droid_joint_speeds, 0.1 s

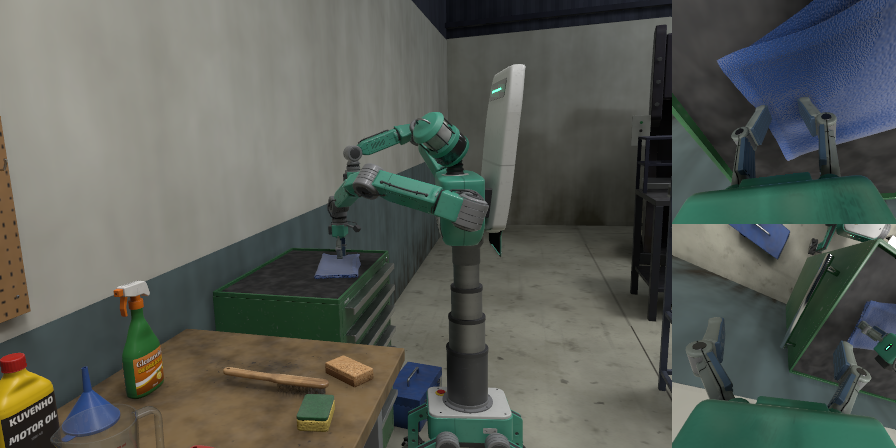R joints 158 39 20 102 -45 -73 24, 467 -401 271, 0 0 -100, 0 100 0, 116. L joints 110 -17 55 62 -51 -67 56, 503 -127 79, -1 0 -100, 15 99 0, 36. Torso joints 361. Base. Camera 213 2010 594, 14 -97 -17, -99 -13 -5

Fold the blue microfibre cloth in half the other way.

[-0.05, -0.01, 0.01, -0.05, 0.01, 0.00, -0.02, 0.00, -0.06, -0.02, -0.04, -0.06, 0.00, 0.01, -0.03, 0.69, -0.001, 0.000, 0.000, 0.00]
